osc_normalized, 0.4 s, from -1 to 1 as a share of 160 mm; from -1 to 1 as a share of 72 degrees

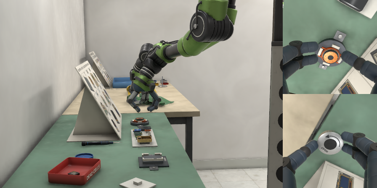R 533 -224 68, -2 0 -100, -87 49 2, 39, tips 0 -29 145, 12 27 146, -12 27 146. L 428 -1 60, 0 0 -100, 74 67 0, 35, tips 0 26 129, 12 -25 131, -12 -26 131. Base. Camera -64 1394 356, 34 -93 -15, -94 -34 -2

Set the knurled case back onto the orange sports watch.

[-0.206, 0.546, -0.035, 0.000, 0.000, 0.052, 0.63, 0.000, 0.000, 0.000, 0.000, 0.000, 0.000, 0.000, 0.000, 0.000, -0.453, 0.406, 0.114, -0.001, 0.001, -0.155, 0.45, 0.000, 0.000, 0.000, 0.000, 0.000, 0.000, 0.000, 0.000, 0.000, 0.000, 0.000, 0.000]
